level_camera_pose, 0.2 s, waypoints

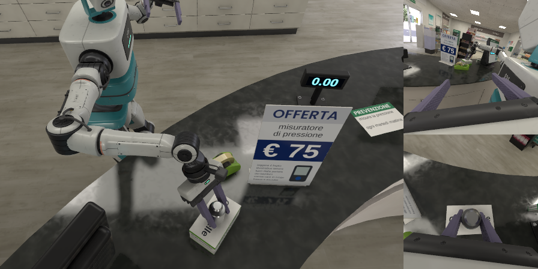R 51 737 271, 33 88 -33, -70 0 -72, 48. L -157 562 1066, 18 21 -96, -89 -38 -25, 128. Camera 836, 0 79 61, 100 0 0
R513684318533588467430500428048 L461641517518521404411462475128

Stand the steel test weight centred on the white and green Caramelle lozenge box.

R513684318534588467430500428088
